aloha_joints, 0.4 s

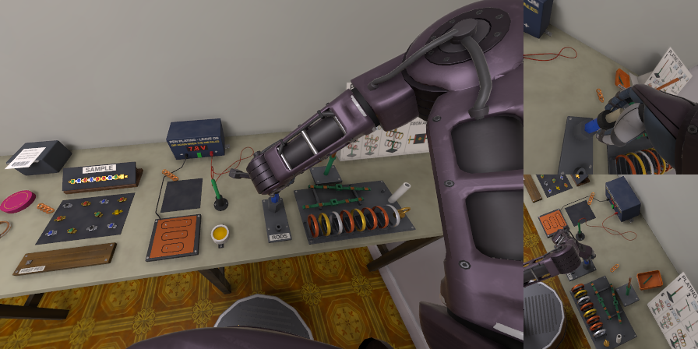R joints 117 5 -130 121 65 -70 138, 436 9 125, 0 -1 -100, 96 -29 0, 34, tips 13 16 104, 20 63 106, 6 63 105, -8 34 55, -18 33 48. Torso joints 666. Base. Head 7 51. Camera 126 10 562, 63 8 -78, 13 -99 0
[2.048, 0.081, -2.269, 2.110, 1.142, -1.215, 2.408, 0.42, 0.013, 0.016, 0.104, 0.020, 0.063, 0.106, 0.006, 0.063, 0.105, -0.008, 0.034, 0.055, -0.018, 0.033, 0.048, 0.666, 0.000, 0.000, 0.000, 0.129, 0.887]

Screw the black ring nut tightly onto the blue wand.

[1.972, 0.438, -2.258, 2.172, 0.796, -0.725, 1.502, 0.42, 0.013, 0.015, 0.104, 0.020, 0.063, 0.106, 0.006, 0.064, 0.105, -0.008, 0.033, 0.055, -0.017, 0.033, 0.050, 0.665, 0.000, 0.000, 0.000, 0.129, 0.887]
